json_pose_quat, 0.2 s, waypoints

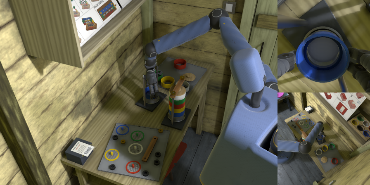R 829 -205 82, 1 0 -100, -89 46 -1, 92, tips 0 -60 176, 15 55 178, -15 53 178. Base. Camera -272 932 1432, 56 -52 -65, -71 -70 -5
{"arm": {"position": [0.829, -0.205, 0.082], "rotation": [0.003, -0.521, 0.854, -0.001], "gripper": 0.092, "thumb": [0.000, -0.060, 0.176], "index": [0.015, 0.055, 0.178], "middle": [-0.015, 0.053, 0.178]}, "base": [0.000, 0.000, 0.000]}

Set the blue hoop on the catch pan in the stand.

{"arm": {"position": [0.830, -0.205, 0.084], "rotation": [0.003, -0.522, 0.853, -0.001], "gripper": 0.096, "thumb": [0.000, -0.062, 0.176], "index": [0.015, 0.058, 0.178], "middle": [-0.015, 0.056, 0.178]}}
